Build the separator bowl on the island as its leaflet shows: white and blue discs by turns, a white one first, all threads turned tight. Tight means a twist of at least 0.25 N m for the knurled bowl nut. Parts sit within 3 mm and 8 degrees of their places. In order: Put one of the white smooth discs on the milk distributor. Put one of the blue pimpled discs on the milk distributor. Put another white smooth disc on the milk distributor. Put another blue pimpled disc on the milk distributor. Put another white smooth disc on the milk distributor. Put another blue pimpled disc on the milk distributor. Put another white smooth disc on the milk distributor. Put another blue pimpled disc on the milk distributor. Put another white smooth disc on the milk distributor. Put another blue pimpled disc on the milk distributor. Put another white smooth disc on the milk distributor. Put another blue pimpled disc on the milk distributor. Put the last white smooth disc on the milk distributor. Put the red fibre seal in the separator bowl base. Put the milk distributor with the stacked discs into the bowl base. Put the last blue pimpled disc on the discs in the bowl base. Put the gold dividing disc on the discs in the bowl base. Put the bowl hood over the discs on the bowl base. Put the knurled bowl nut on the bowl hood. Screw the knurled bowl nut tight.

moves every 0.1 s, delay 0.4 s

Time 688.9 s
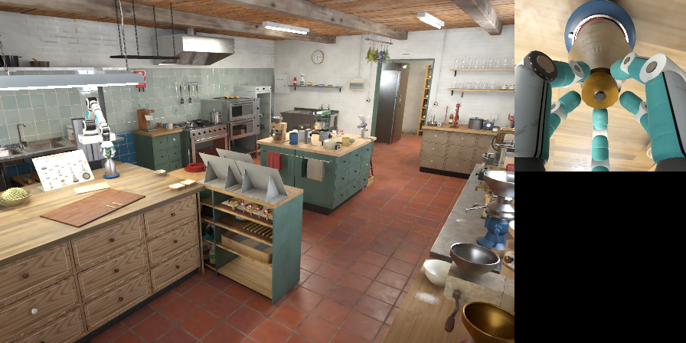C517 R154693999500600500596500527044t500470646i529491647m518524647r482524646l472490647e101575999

Rt500503501i495502500m497497500r502497500l504502500
R499499501500501500500t500504501m497496500r503496500l505502500
Rt500504500i494502500m497496500l505502500
R498499500500501500500t500506500i494502500m497496500r503496500l505502500
R498499500t500501500i497501500m497496500r500499500l501500500
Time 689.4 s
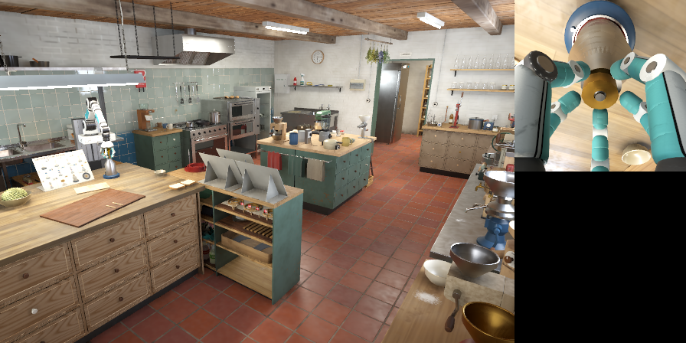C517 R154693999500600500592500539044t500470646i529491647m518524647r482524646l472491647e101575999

R499499500500501500500t500502499i496501498m499498499r502498499l504501498
Rt500508496i488503493m493490494r507490494l512503494
R499499500500502499500t500514493i480506489m489484489r512483490l520506489
R498499500500515499500t500517491i476508486m486481487r514480487l524507486
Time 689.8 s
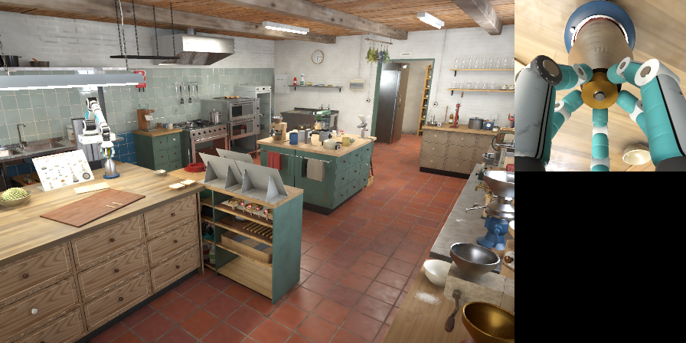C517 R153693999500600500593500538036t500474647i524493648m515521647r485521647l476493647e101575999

R498498501500534500500m486482488r513481488l523507487
R498498501500545500500
R499498501500549500500i477507487
R498498501500550500500
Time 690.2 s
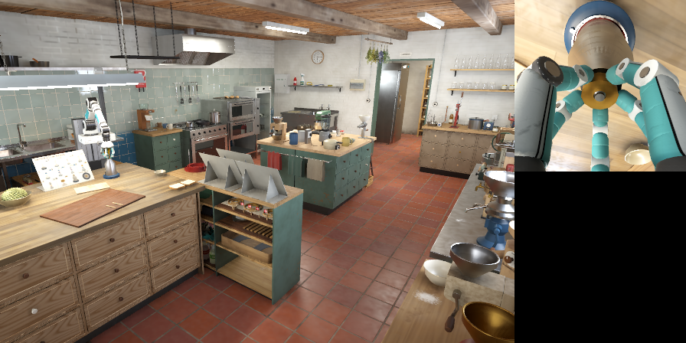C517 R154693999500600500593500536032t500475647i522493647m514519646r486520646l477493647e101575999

R498498500500550500500
R498498500500550500500
R498498501500550500500
R498498501500550500500
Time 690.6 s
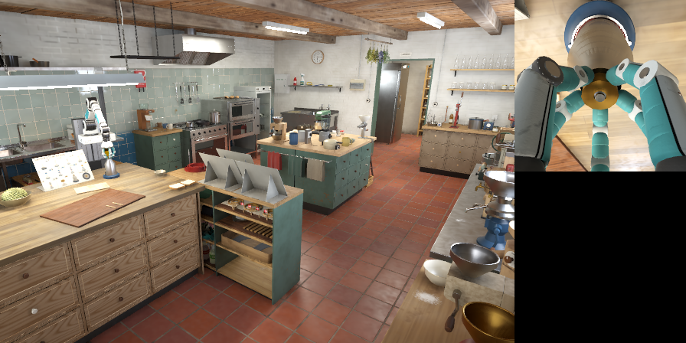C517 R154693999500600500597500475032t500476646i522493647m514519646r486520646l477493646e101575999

R498498501500551500500
R498498501500551500500
R498498501500550500500l522506488
R498498501500550500500t500515492m485483487
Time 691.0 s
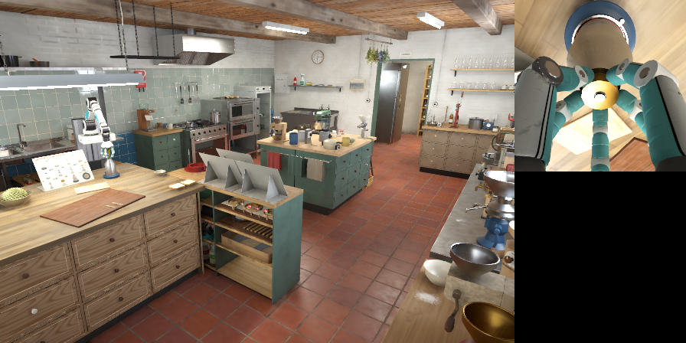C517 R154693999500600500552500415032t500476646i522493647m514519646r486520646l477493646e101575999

R498498501500550500500
R498498501500550500500
R498497501500550500500
R498497501500551500500m484484487l523504488
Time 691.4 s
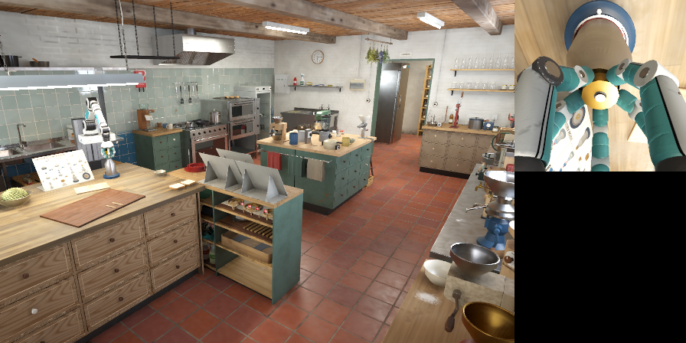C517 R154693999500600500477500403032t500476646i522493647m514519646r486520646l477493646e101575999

R498497501500550500500
R498497501500535500500i480514487m479488488r507479489l524498488
R498497501500515500500i481518487m476490488r504477489l525493488
Ri482520487m475491488r502476489l525490488
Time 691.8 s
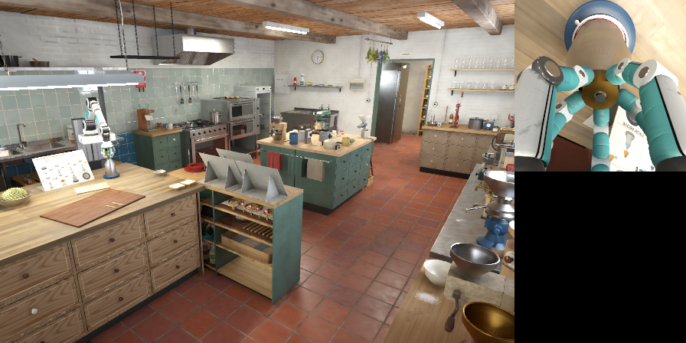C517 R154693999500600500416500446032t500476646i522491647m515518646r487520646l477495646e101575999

R498497501500502500500i482521487m474492488r501475489l526489488
Ri483522486m473492487r501475488l526488487
Rt500513493i482518487m477490488r504478489l525492488
Rt500506497i491506496m492494496r503491496l511499496
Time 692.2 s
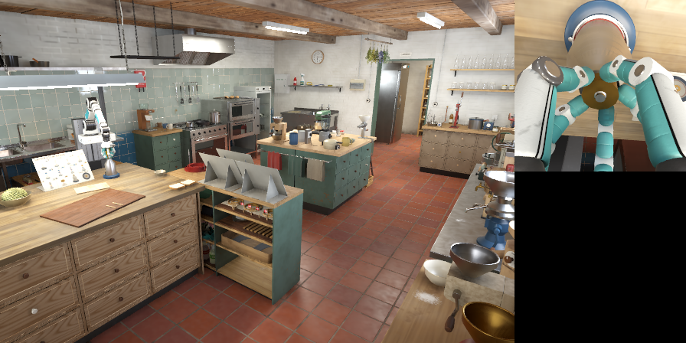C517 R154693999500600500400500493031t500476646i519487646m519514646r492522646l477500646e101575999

Rt500501500i500499500m501500500r501501500l500501500
Rt500499500r500501500
Ri500501500m500501500l499499500
Rt500500499i500501499m499501499r499500499
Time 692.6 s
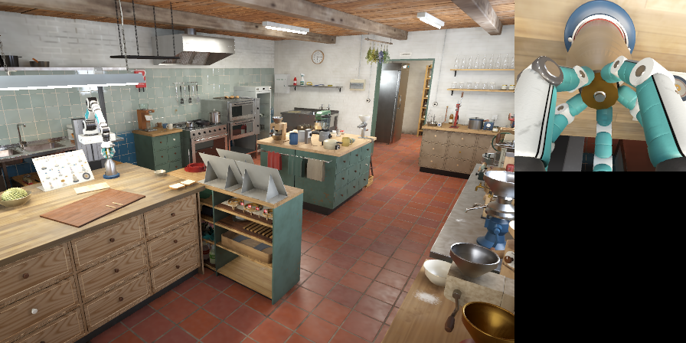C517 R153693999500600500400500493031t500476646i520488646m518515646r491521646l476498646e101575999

R499499500t500499499i501501499m500502499r499501499l498499499
Rt500495500i506500499m501506500r495505500l494497500
Rt500490500i512500499m503511500r491506501l492494500
Rt500488501i514501500m503513501r489507501l490492501
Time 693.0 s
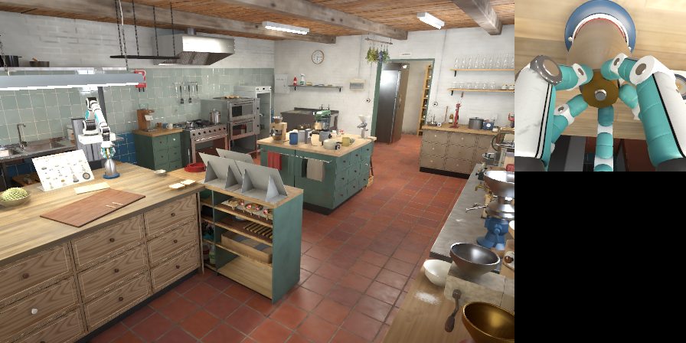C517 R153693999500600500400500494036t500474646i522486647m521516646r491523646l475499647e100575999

Rt500490500i512501500m503511500r490506500l491493500
Rt500495500r494504500l494495500
Rt500498500m501504500
hold
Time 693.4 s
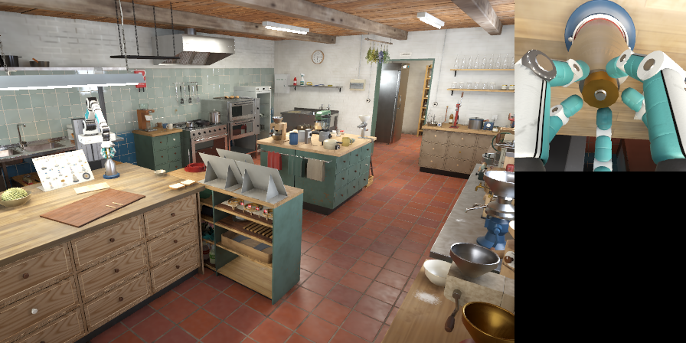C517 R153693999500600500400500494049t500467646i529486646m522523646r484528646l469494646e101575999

Rr499501500
hold
Rl500499500
R499490501500499500500
R499478501
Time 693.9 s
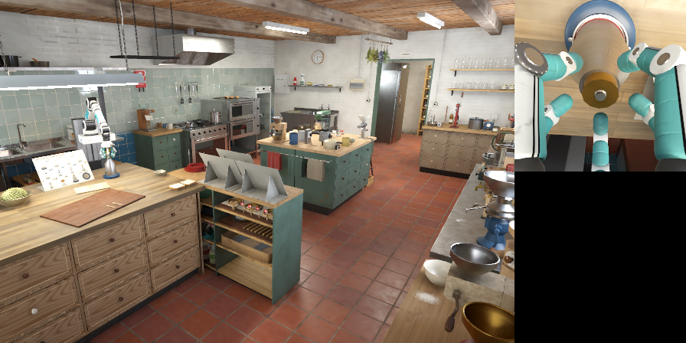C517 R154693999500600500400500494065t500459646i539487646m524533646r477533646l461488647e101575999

R500465500500499500500
R501455499
R504450496
R508451494
R509458493
R508466494
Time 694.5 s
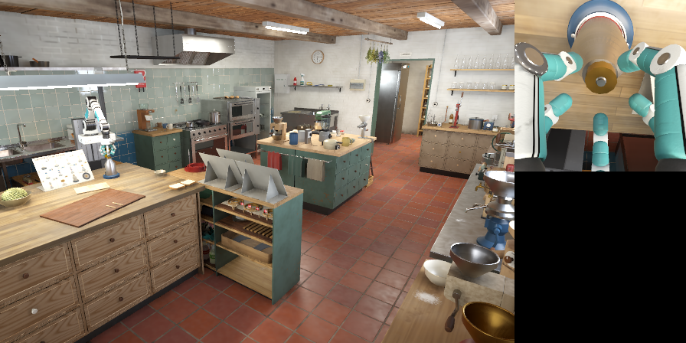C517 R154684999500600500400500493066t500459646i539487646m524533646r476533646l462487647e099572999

R504479496
R501492499
R499498500
hold
